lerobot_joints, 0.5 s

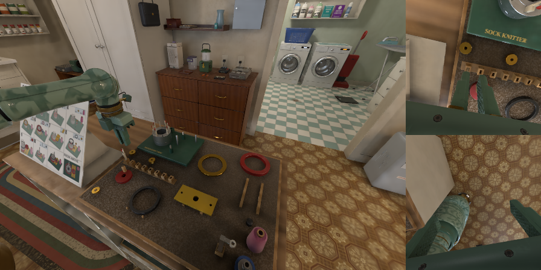R joints 145 76 -108 119 158 -132 93, 402 -363 232, -1 0 -100, 0 -100 0, 110. L joints 124 78 -110 98 129 -108 53, 474 475 113, 1 0 -100, -1 -100 0, 14. Torso joints 222. Base. Camera 197 36 469, 73 33 -60, 41 -91 0
{"right_j1.pos": 144.9, "right_j2.pos": 75.9, "right_j3.pos": -108.4, "right_j4.pos": 119.5, "right_j5.pos": 158.1, "right_j6.pos": -131.8, "right_j7.pos": 92.8, "right_grip.pos": 100, "left_j1.pos": 124.1, "left_j2.pos": 78.4, "left_j3.pos": -110.2, "left_j4.pos": 98.4, "left_j5.pos": 128.6, "left_j6.pos": -108.2, "left_j7.pos": 53.4, "left_grip.pos": 12, "t1.pos": 222.2, "forward.pos": 0.0, "left.pos": 0.0, "turn_left.pos": 0.0}

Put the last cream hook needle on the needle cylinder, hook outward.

{"right_j1.pos": 144.9, "right_j2.pos": 75.9, "right_j3.pos": -108.4, "right_j4.pos": 119.5, "right_j5.pos": 158.1, "right_j6.pos": -131.8, "right_j7.pos": 92.9, "right_grip.pos": 100, "left_j1.pos": 123.6, "left_j2.pos": 81.9, "left_j3.pos": -110.0, "left_j4.pos": 100.8, "left_j5.pos": 127.6, "left_j6.pos": -108.5, "left_j7.pos": 52.8, "left_grip.pos": 12, "t1.pos": 222.2, "forward.pos": 0.1, "left.pos": -0.1, "turn_left.pos": 0.0}
